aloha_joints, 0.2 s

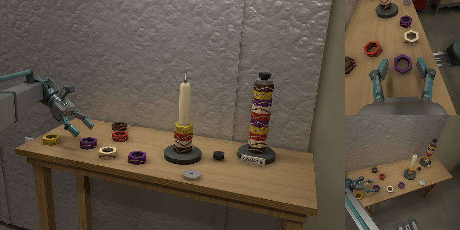R joints -27 83 280 286 -49 -111 -65, 944 269 63, -8 -82 -57, -100 10 0, 70. Torso joints 567. Camera -42 -410 506, 90 31 -31, 34 -94 3
[-0.464, 1.450, 0.280, 0.286, -0.847, -1.942, -1.126, 0.72, 0.567]

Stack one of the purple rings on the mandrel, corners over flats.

[-0.461, 1.446, 0.280, 0.285, -0.846, -1.936, -1.126, 0.72, 0.567]
